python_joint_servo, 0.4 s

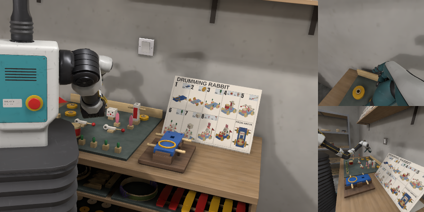R joints 46 11 76 23 -69 39, 705 -257 168, 30 57 -76, 89 -47 0, 72, tips 15 -12 123, 16 106 124, 7 43 74, -10 40 66, -21 39 60. Torso joints 343. Base. Camera -1136 -70 690, 90 -29 -32, -28 -96 9
arm.servo_j([0.800, 0.199, 1.319, 0.401, -1.199, 0.689])
arm.gripper.move(0.072)
arm.move_thumb(0.015, -0.012, 0.123)
arm.move_index(0.016, 0.106, 0.124)
arm.move_middle(0.007, 0.043, 0.074)
arm.move_ring(-0.010, 0.040, 0.066)
arm.move_little(-0.021, 0.039, 0.060)
torso.move(0.343)
base.move(0.000, 0.000, 0.000)

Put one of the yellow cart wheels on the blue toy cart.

arm.servo_j([0.762, 0.204, 1.276, 0.421, -1.122, 0.659])
arm.gripper.move(0.055)
arm.move_thumb(0.015, 0.000, 0.124)
arm.move_index(0.016, 0.093, 0.125)
arm.move_middle(0.006, 0.044, 0.075)
arm.move_ring(-0.011, 0.040, 0.067)
